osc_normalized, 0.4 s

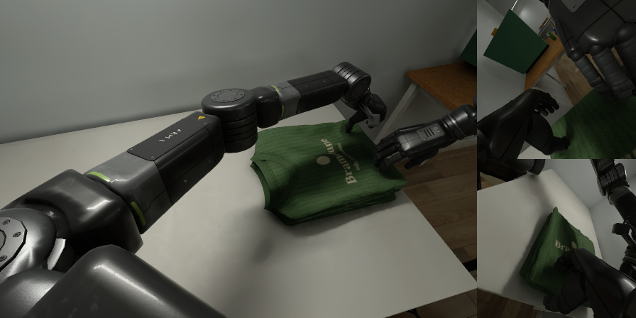R 583 -147 78, 9 5 -99, -53 85 -1, 58, tips 15 11 124, 21 83 125, 4 83 125, -13 83 122, -28 86 109. L 699 -40 75, 18 4 -98, -66 74 -10, 57, tips 15 -11 125, 21 -83 125, 4 -83 126, -12 -83 122, -27 -86 109. Base. Head 29 49. Camera 90 36 557, 53 32 -78, 48 -88 -3

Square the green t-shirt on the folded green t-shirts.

[0.009, -0.006, 0.086, -0.029, -0.030, -0.001, -0.20, 0.000, 0.000, 0.000, 0.000, 0.000, 0.000, 0.000, 0.000, 0.000, 0.000, 0.000, 0.000, 0.000, 0.000, 0.000, 0.006, -0.004, 0.087, -0.025, -0.026, 0.000, -0.20, 0.000, 0.000, 0.000, 0.000, 0.000, 0.000, 0.000, 0.000, 0.000, 0.000, 0.000, 0.000, 0.000, 0.000, 0.000, 0.000, 0.000, 0.000, 0.000, 0.000]
